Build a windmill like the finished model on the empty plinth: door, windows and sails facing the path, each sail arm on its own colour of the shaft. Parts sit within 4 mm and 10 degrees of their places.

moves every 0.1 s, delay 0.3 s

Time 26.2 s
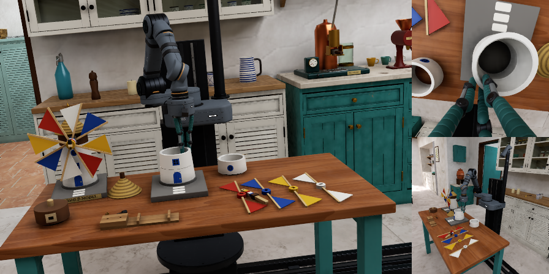C514 R470612669499600499444499417016e451495706

R499504500
hold
hold
R500500499
hold
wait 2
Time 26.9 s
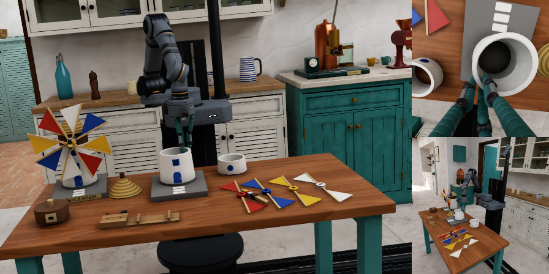C514 R470612669499600498444498417016e451495705

R500499500
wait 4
R500500500500500500519
hold
hold
hold
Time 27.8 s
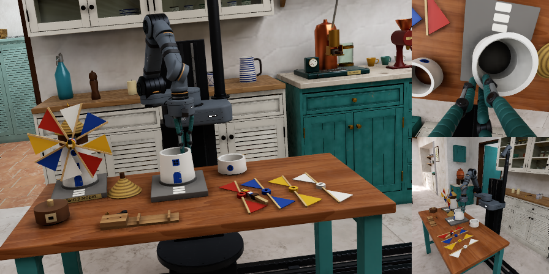C514 R470612669499600499444499417016e451495705

hold
hold
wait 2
R499492500
R499483501500499500513
R503479502
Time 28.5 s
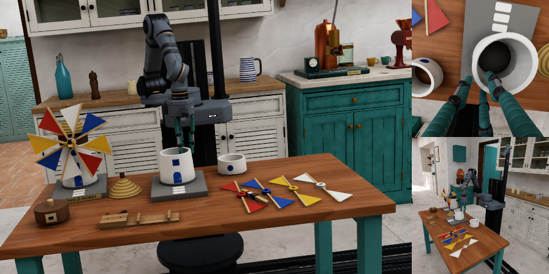C514 R470612669499600499444499417035e451495705

R510479502500497500500
R527483504500487500500
R543490506501477500500
R552504507501470501500
R553519507501467500500
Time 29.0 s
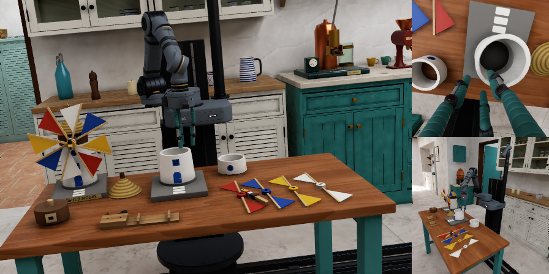C514 R472604669500600498446498416046e449492710

R545532507501469499500
R533538508501474499500
R519533506500485499500
R508523503500495499500
R502512502
